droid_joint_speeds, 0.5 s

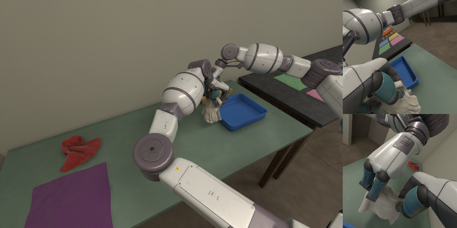R joints 135 43 -87 83 119 -71 -42, 824 -141 222, 1 0 -100, 18 98 0, 0, tips 21 50 152, 28 69 155, 5 66 152. L joints 132 24 -82 87 117 -71 -37, 729 -114 223, 0 0 -100, 17 99 0, 0, tips 23 -50 152, 31 -70 154, 6 -70 153. Torso joints 280. Base. Camera 272 477 773, 64 -41 -65, -57 -82 -5

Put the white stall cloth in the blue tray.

[0.00, 0.00, 0.00, 0.00, 0.00, 0.00, 0.00, 1.00, 0.000, 0.000, 0.000, 0.000, 0.000, 0.000, 0.000, 0.000, 0.000, 0.00, 0.00, 0.00, 0.00, 0.00, 0.00, 0.00, 1.00, 0.000, 0.000, 0.000, 0.000, 0.000, 0.000, 0.000, 0.000, 0.000, 0.000, -0.005, -0.043, 0.002]
